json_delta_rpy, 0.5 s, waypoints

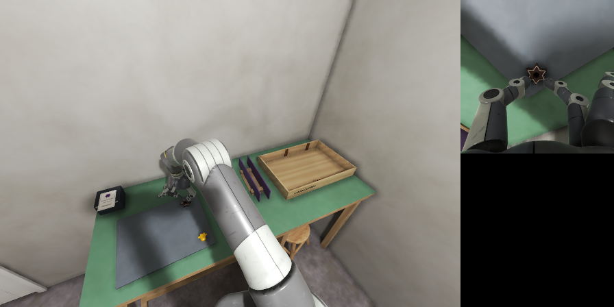R 655 303 64, 0 -1 -100, 38 92 -1, 24, tips 0 -25 176, 30 124 158, 0 23 178, -30 124 157. Base. Camera 25 145 854, 77 -11 -63, -15 -99 0

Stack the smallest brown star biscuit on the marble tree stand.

{"arm": {"position": {"x": 0.2, "y": -0.5, "z": -17.5}, "rotation": {"roll": 0.3, "pitch": -0.3, "yaw": 0.1}, "grip": 0.15, "thumb": {"thumb_x": 0.0, "thumb_y": 0.1, "thumb_z": 0.1}, "index": {"index_x": 0.0, "index_y": 2.5, "index_z": -1.8}, "middle": {"middle_x": 0.0, "middle_y": 0.1, "middle_z": -0.1}, "ring": {"ring_x": 0.0, "ring_y": 0.0, "ring_z": 0.3}}, "base": {"forward": 0.2, "left": 0.0, "turn_left": 0.0}}
